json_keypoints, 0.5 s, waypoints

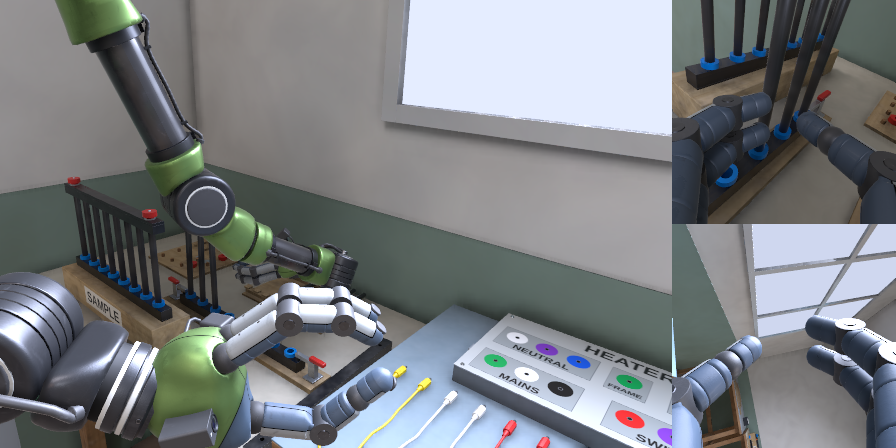R 405 -221 422, 97 0 25, -25 0 97, 30, tips 0 -24 146, 12 23 147, -12 23 147. L 238 519 147, -97 16 -20, 14 98 12, 17, tips 0 18 145, 12 -17 146, -12 -17 146. Base. Camera 357 -504 619, 8 94 -34, 100 -8 3
{"right": {"points": [289.1, -220.4, 391.9, 411.5, -220.8, 398.1, 398.8, -220.7, 446.5], "thumb": [0.0, -24.2, 145.7], "index": [11.5, 22.9, 146.7], "middle": [-11.5, 22.9, 146.7]}, "left": {"points": [354.3, 500.3, 170.3, 240.7, 537.4, 148.8, 235.6, 500.9, 144.5], "thumb": [0.0, 17.5, 145.0], "index": [11.5, -16.8, 146.3], "middle": [-11.5, -16.7, 146.3]}, "base": [0.0, 0.0, 0.000]}

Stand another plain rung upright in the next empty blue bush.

{"right": {"points": [288.5, -220.4, 392.1, 410.9, -220.7, 398.3, 398.2, -220.7, 446.7], "thumb": [0.0, -24.5, 145.8], "index": [11.5, 23.2, 146.8], "middle": [-11.5, 23.2, 146.8]}, "left": {"points": [371.2, 559.8, 198.7, 276.0, 575.3, 124.8, 284.7, 539.0, 116.0], "thumb": [0.0, 18.6, 145.2], "middle": [-11.5, -16.6, 146.4]}}
